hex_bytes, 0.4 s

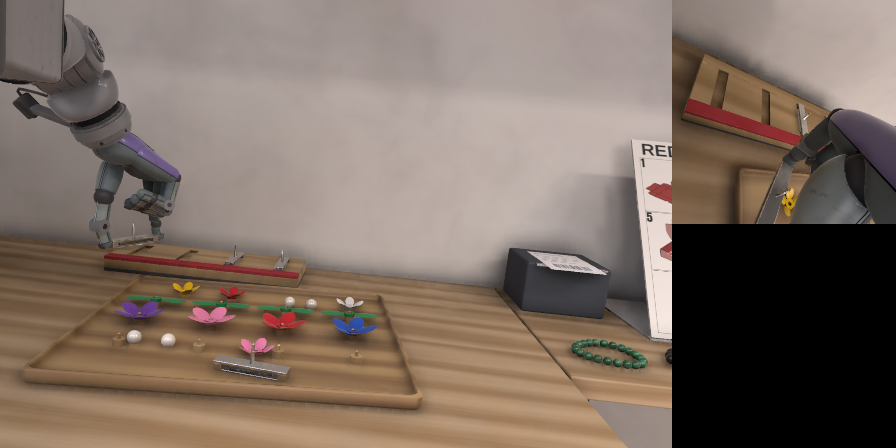R -246 143 667, 1 100 -1, 50 0 87, 40, tips 15 4 122, 15 85 123, 7 33 76, -8 29 69, -17 31 61. Base. Camera 225, 1 16 99, 100 -9 0

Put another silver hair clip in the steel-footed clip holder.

AAAAB77FB7F780F44EBAD800800800800800800800800800800800800800800800800800800
